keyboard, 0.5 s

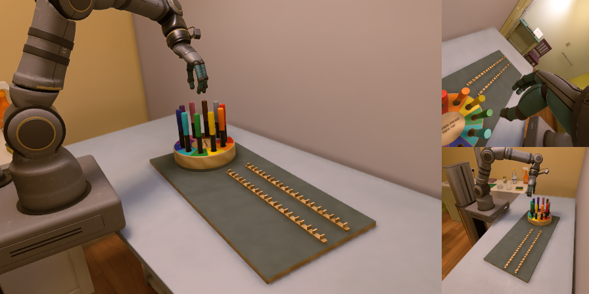R -79 217 896, 0 100 0, 51 0 -86, 45, tips 13 11 105, 18 68 105, 3 68 105. Base. Camera 474, -3 40 92, 100 7 0

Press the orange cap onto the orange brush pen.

esc
